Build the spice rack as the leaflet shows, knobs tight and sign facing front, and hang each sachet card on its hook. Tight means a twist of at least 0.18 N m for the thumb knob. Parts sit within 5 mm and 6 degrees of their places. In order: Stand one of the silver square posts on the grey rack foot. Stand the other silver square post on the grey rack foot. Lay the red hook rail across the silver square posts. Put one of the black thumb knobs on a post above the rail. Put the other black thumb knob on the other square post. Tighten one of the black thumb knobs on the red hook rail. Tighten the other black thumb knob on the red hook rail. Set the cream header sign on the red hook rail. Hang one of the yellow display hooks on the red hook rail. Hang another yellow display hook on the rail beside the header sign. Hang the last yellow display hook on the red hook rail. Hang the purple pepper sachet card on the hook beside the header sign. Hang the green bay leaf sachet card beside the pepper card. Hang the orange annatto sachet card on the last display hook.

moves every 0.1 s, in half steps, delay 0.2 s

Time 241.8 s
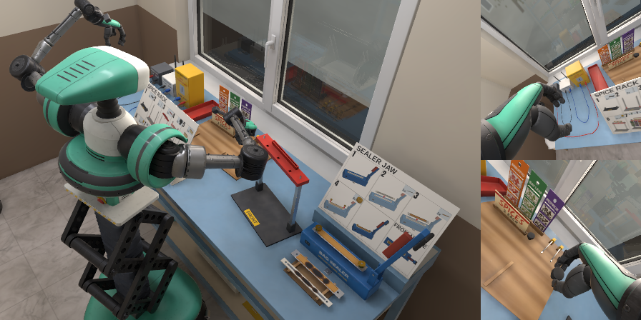C541 R509785616500600502558499582022t514526624i524563626m507563625r490542556l478541551e516727512 L373713672499600500441499419044t515483625i524424625m506424625r490460566l479461559e305710606

R471376523e494454534
R471378521e492452534
R471378521
R473390519
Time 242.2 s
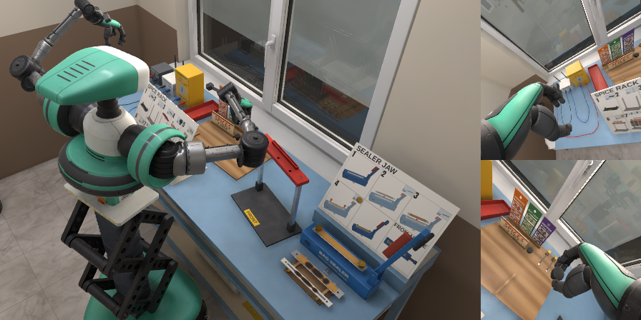C541 R503760620500600502558499582022t514526624i524563626m507563625r490542556l478541551e515718518 L373713672499600500441499419044t515483625i524424625m506424625r490460566l479461559e305710606

R477404517t503516496r500501499
R485432513
R490454508
R496480502
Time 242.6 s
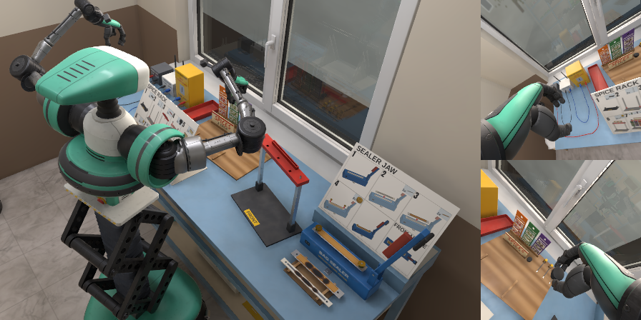C541 R498738624500600502558499582022t515526625i524563626m507563625r490543556l478541551e512710525 L373713672499600500441500419044t515483625i524424625m506424625r490460566l479461559e305710606

R500492500
hold
hold
B500500497
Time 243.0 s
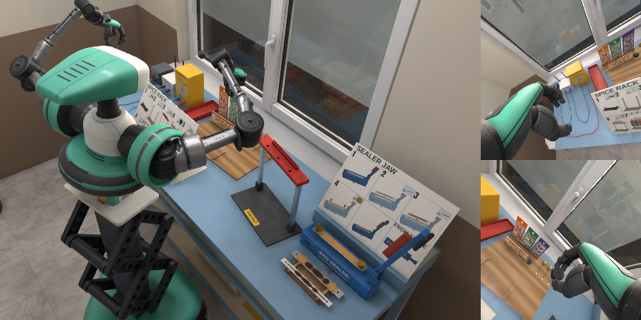C541 R497735625500600501558499582022t515526625i524563626m507563625r490543556l478542551e512709526 L373713672499600500441500419044t515483625i524424625m506424625r490460566l479461559e305710606

B500498490
R500500500 B500496478
R502500500500500502500 B500495466
B499493455
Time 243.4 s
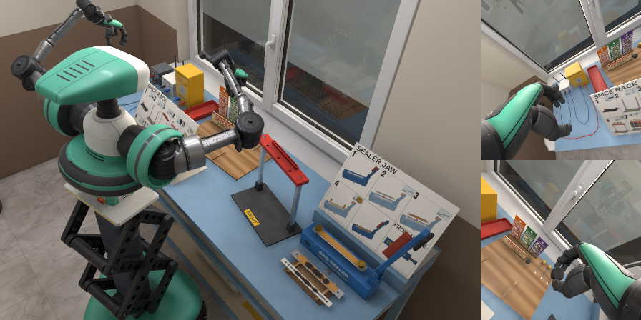C541 R500735622500600501560499580022t515526625i524563626m507563625r490543556l478542551e513709522 L377713673499600500439500421044t515483625i524424625m506424625r490460566l479461559e308710608

R502500498 B499491445
B499490436
B499490428
B498488422
